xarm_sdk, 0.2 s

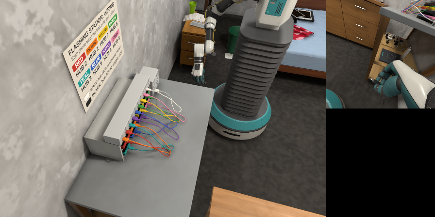R 313 -312 639, -1 30 -95, 100 -4 -3, 5, tips 17 32 125, 22 54 125, 4 50 122, -10 40 66, -21 39 59. Base. Camera 1536 -151 1768, -61 -22 -76, -34 94 0
arm.set_servo_cartesian([312.8, -312.2, 638.6, -178.5, -17.7, 87.4])
arm.set_gripper_position(44)
arm.move_thumb(16.5, 32.3, 125.5)
arm.move_index(21.5, 54.3, 124.7)
arm.move_middle(4.3, 50.2, 121.8)
arm.move_ring(-10.1, 40.3, 66.1)
arm.move_little(-21.2, 39.2, 59.3)
base.move(0.0, 0.0, 0.0)

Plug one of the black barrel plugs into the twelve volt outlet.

arm.set_servo_cartesian([312.1, -312.0, 657.9, -178.1, -17.5, 87.3])
arm.set_gripper_position(0)
arm.move_thumb(17.2, 42.3, 123.1)
arm.move_index(20.9, 49.5, 123.0)
arm.move_middle(4.4, 46.5, 120.3)
arm.move_ring(-10.1, 40.3, 66.2)
arm.move_little(-20.9, 39.2, 59.3)
